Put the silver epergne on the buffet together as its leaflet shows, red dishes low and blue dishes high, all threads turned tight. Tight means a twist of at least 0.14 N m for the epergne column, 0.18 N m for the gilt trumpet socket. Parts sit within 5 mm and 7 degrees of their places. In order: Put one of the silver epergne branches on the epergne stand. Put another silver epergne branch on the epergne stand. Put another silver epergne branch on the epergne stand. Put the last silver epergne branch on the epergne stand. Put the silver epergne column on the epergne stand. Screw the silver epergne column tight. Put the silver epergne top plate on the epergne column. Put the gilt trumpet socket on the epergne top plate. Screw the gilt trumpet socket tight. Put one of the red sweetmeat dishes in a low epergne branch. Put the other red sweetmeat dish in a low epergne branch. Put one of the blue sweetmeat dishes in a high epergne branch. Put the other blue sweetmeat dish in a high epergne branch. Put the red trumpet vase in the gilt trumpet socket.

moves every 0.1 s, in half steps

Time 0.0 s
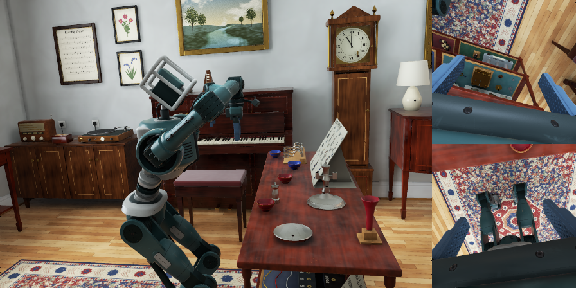C512 R518578623501600500489500401110e492537554 L490589785500600501510499599110e517542715

hold
R500494500 L500496500
R500482500e500482500 L500482500e500482500
R500466500e500464500 L500466500e500464500
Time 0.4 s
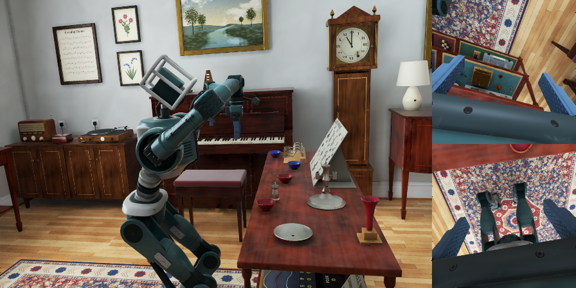C512 R518576623500600500489500401110e492535554 L490587785500600501510499599110e517540715

R500454500e500454500 L500452500e500454500
R500446500e499454502 L500446500e498452499
R500448500e499454502 L500448500e498454499
R500456500e500456500 L500456500e500458500
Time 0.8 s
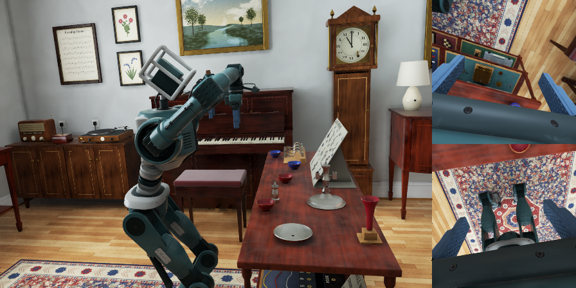C512 R518564623501600500489500401110e491525554 L490575785500600501510499599110e516530715

R500460500e500458500 L500460500e500458500
R500462500e500460500 L500462500e500460500
R500470500e501464498 L500470500e503464500
R500484500e502476497 L500484500e504476501
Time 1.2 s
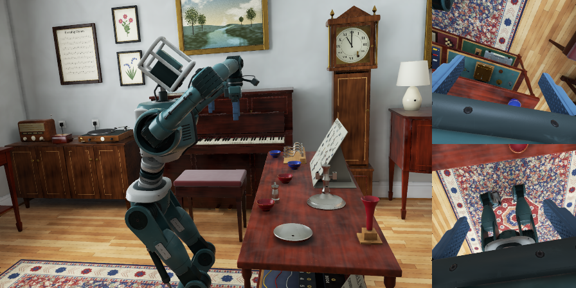C512 R518557623501600500489500401110e491517554 L490568785500600501510499599110e516522715

hold
hold
R500500500 L500500500
hold
hold
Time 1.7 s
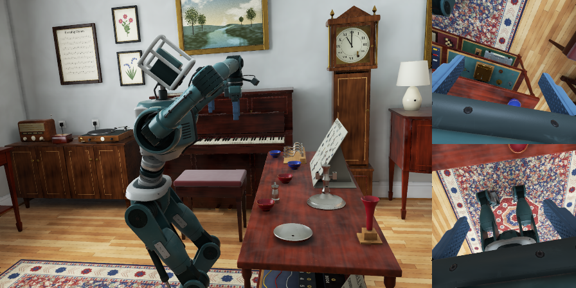C512 R518557623501600500489500401110e492516554 L490568785500600501510499599110e517521715

B501502503
B503507508
B506512514
B509517520
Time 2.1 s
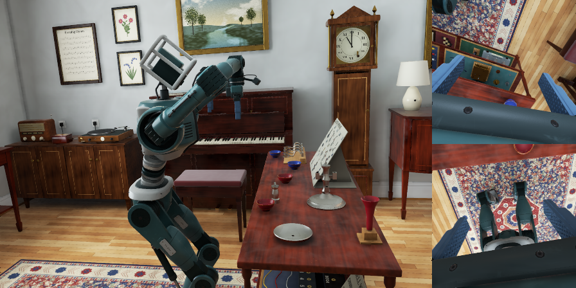C512 R521557628501600500492500400110e495516557 L488568789500600501508499600110e517521719

B512522526
B513527530
B515530534
B516533538
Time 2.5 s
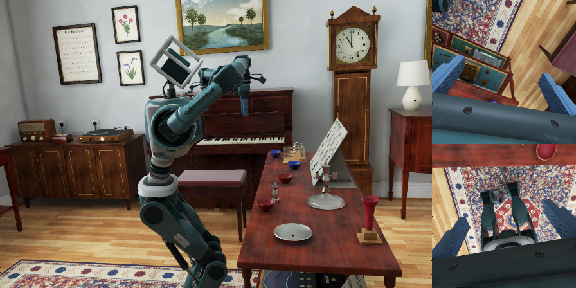C512 R529557648501600500501500400110e509516574 L481568805500600501498499600110e517521737

B517535541
B517537543
B518538544
B518538544
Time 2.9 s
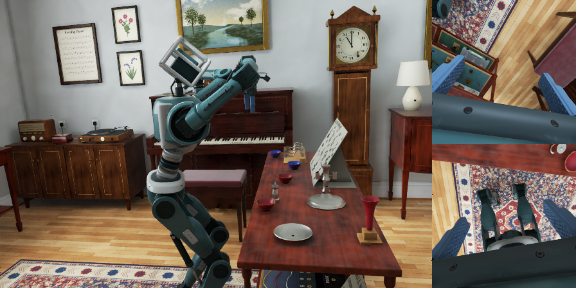C512 R537557676501600500514500401110e527516599 L469568826500600501485499599110e513521762

B518537543
B517536542
B516534540
B515531537
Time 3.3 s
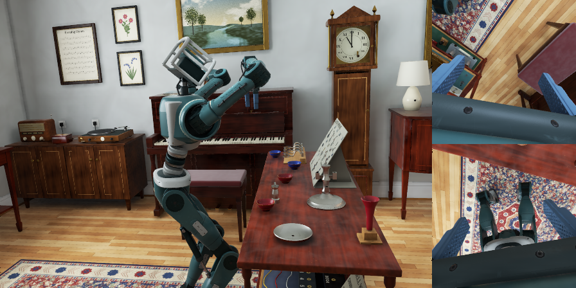C512 R541557703500600500526500403110e541516626 L455568843500600501473499596110e507521786

B514527532
B512524527
B510519522
B507514517
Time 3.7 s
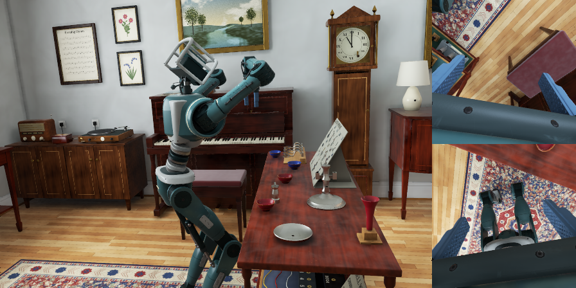C512 R542557719500600500533500405110e548516645 L447568853500600501466499594110e501521802

B505509511
B502505505
B505504506
B512508515
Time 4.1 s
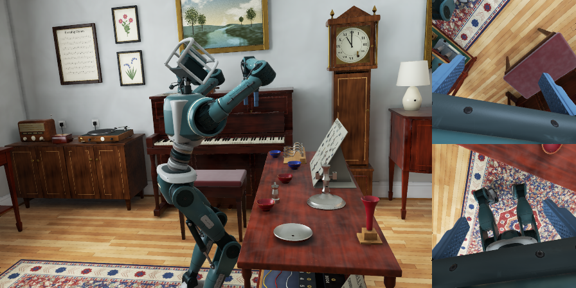C512 R543557725501600500536500407110e550516651 L443567856500600501464499593110e499521806

B522516528
B530523540
B537529550
B543534557
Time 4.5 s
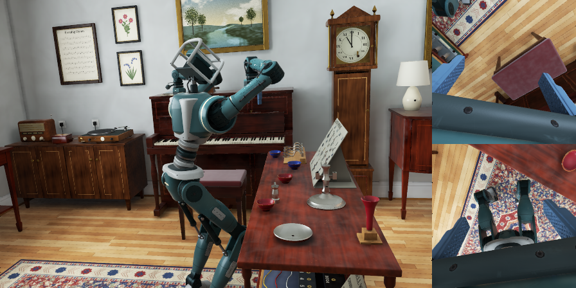C512 R548557750500600501547500412110e564516674 L433568868500600501452499588110e496521823

B547537562
B548538564
B547537564
B544535560
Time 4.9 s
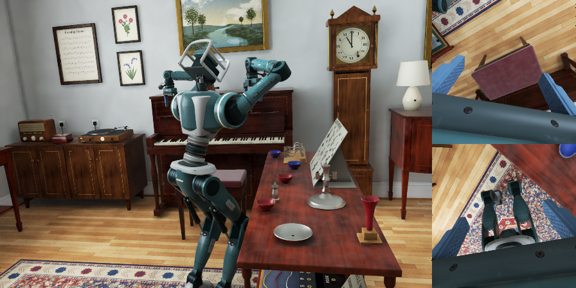C512 R551557791500600500563500422110e580516718 L416568884500600501436499577110e486521851

B540532554
B534527546
B528521537
B520514526
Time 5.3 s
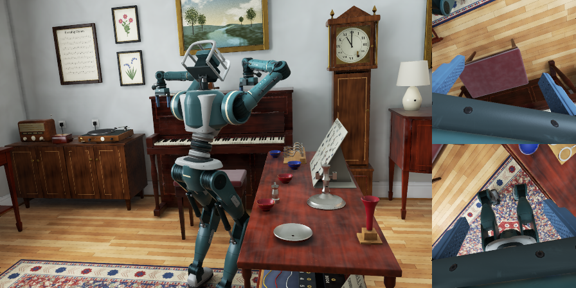C512 R548557818500600500572500431110e587516752 L402568893500600501427499568110e475521871

B510507514
hold
hold
hold
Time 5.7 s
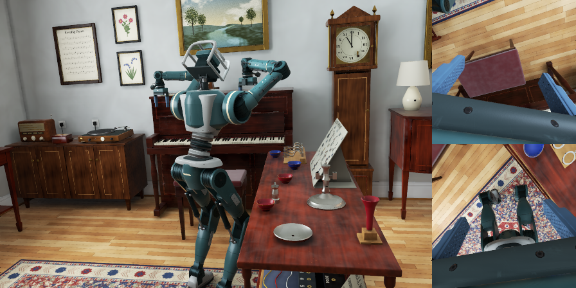C512 R548557820500600500573500432110e588516758 L400568893500600501426499567110e472521874

hold
hold
hold
R503502500500502500460 L501500498500502500500
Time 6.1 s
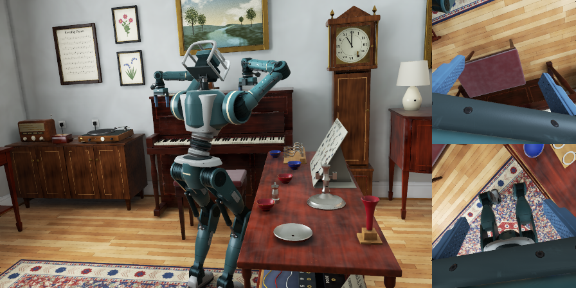C512 R548557820500600501573500432110e588516758 L401568893499600501426499567110e472521874

R517514501500506500460 L511504499500516500500
R536530503500512500460 L522510497500536500500
R565552505500522500460 L541516496500564500500
R585568508500532500460 L555522495500588500500
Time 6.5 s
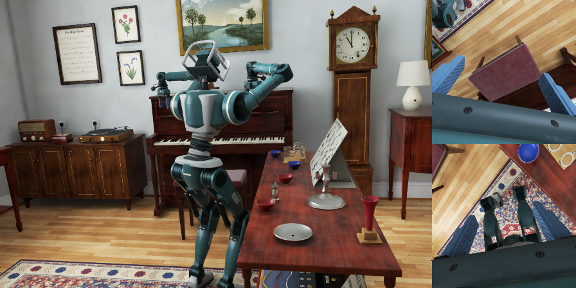C512 R558565821500600500564500423077e591519756 L407571893500600501453499588110e477520871

R593576507501534498460 L563526491500600500500
R593576507501534498462e527538472 L566528490500602500500e545476446
R593576507501534498500e523534477 L565528492500602497500
R593574507501534498500 L562526492498602499500
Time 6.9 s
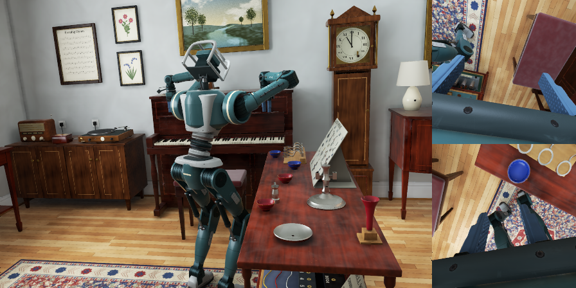C512 R578582822501600501543500410041e597528750 L420577890501600500527499596110e486515860

R592576509501534498500 L563526494500602500500
R593576507501536498500 L565528492501602498500
R595576508501536498500 L565528492501604498500
R592574509500534497500 L562526492500604500500e520484445
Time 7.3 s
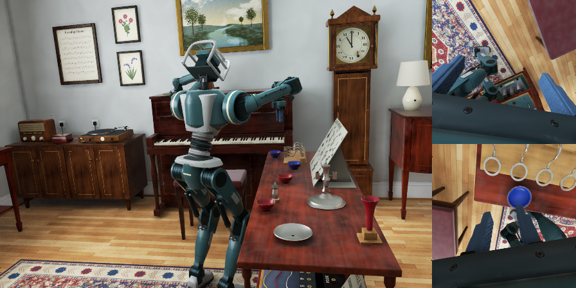C512 R596596823501600501521500402034e601537748 L432582889501600500581499559110e493512849

R592574509500532497500 L562526492500602500500e516484447
R593576507501534498500 L563528491500602500500e503472444
R592574509501534498500 L565526492501602498500e479452443
R591576507501534498500 L565526492500602497500e471450447
